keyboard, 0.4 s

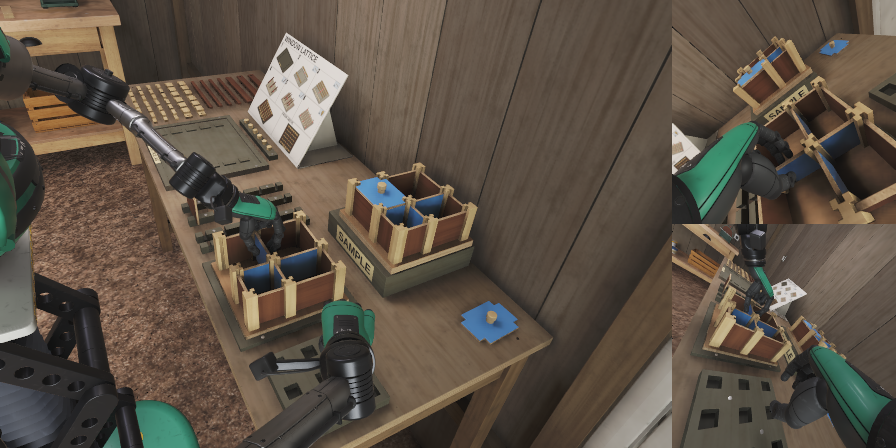R 34 591 458, 1 94 35, 1 -35 94, 19, tips 15 23 125, 15 71 125, 6 43 74, -10 41 66, -21 39 59. L -109 617 709, 6 100 0, -88 6 -48, 18, tips 15 -30 125, 24 -63 125, 6 -63 126, -10 -40 65, -22 -40 58. Base. Camera 703, 4 61 79, 100 -6 0

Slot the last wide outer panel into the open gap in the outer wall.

L> a1 r26 w1 little 0 0 1
